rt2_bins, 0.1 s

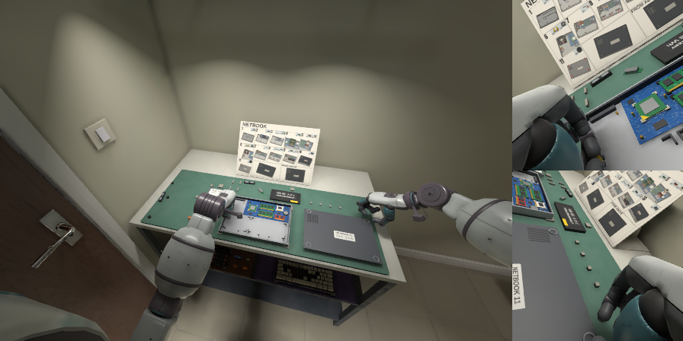R 691 -347 52, -5 6 -100, 66 75 1, 10, tips 24 37 133, 26 80 135, 9 54 93. L 613 251 21, 11 3 -99, -99 -10 -11, 0, tips 25 -45 133, 28 -69 135, 9 -56 78. Base. Head 13 41. Camera 129 18 723, 74 17 -65, 22 -98 0

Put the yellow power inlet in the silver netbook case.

0 128 128 128 128 128 128 234 128 128 128 128 128 128 128 128 128 128 128 128 128 128 128 254 128 128 128 128 128 128 128 128 128 128 128 128 128 128
